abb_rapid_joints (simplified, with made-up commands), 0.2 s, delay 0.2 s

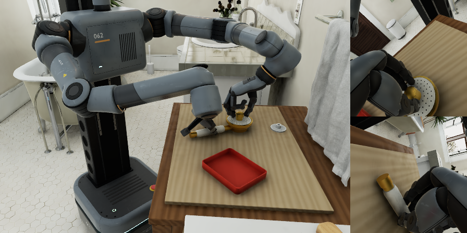R joints 61 18 -39 68 105 -95 -116, 548 86 34, 7 54 -84, -95 30 12, 14, tips 17 25 123, 24 57 125, 6 54 125, -14 43 56. L joints 75 49 -61 68 121 -103 -101, 587 180 73, 1 -1 -100, 75 66 0, 26, tips 17 -25 123, 25 -67 125, 6 -67 125, -13 -40 66. Torso joints 516. Camera 1071 -497 490, -68 56 -47, 64 77 -1
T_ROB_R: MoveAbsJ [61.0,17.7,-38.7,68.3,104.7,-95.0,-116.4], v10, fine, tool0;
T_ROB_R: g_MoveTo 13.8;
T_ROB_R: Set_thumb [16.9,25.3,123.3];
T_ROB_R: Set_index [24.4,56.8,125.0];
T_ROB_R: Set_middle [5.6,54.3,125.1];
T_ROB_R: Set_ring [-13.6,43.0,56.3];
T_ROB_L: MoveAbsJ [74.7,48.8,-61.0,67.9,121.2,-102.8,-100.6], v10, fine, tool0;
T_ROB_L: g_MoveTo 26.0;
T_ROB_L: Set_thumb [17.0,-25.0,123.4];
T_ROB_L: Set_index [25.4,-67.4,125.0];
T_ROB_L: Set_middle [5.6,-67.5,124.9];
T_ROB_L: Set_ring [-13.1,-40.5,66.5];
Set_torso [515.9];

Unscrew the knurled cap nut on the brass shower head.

T_ROB_R: MoveAbsJ [61.0,17.6,-38.7,68.0,104.6,-95.0,-116.6], v10, fine, tool0;
T_ROB_R: g_MoveTo 0.1;
T_ROB_R: Set_thumb [27.1,80.3,90.3];
T_ROB_R: Set_index [21.4,23.4,105.5];
T_ROB_R: Set_middle [5.6,25.3,103.7];
T_ROB_R: Set_ring [-13.5,43.1,56.3];
T_ROB_L: MoveAbsJ [75.8,46.0,-61.5,64.9,119.4,-106.8,-105.3], v60, fine, tool0;
T_ROB_L: g_MoveTo 19.7;
T_ROB_L: Set_thumb [17.1,-23.5,123.4];
T_ROB_L: Set_index [24.2,-59.9,125.0];
T_ROB_L: Set_middle [5.6,-58.2,124.4];
T_ROB_L: Set_ring [-13.2,-40.5,66.6];
